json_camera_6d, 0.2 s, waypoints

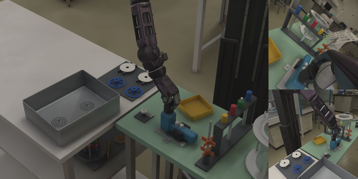R 128 50 1621, 0 79 61, 70 44 -57, 29, tips 12 17 104, 20 58 106, 5 58 105, -8 35 47, -18 35 43. Base. Camera 1164, -1 -79 -61
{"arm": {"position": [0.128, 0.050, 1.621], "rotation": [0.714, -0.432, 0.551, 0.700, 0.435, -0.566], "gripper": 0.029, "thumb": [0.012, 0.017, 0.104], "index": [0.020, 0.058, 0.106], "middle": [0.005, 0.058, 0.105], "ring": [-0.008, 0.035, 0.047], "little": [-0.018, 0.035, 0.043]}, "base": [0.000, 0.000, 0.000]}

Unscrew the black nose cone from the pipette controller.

{"arm": {"position": [0.126, 0.049, 1.623], "rotation": [0.268, -0.591, 0.761, 0.963, 0.160, -0.215], "gripper": 0.014, "thumb": [0.014, 0.036, 0.099], "index": [0.018, 0.046, 0.102], "middle": [0.005, 0.047, 0.101], "ring": [-0.008, 0.035, 0.048], "little": [-0.018, 0.035, 0.043]}, "base": [0.000, 0.000, 0.000]}
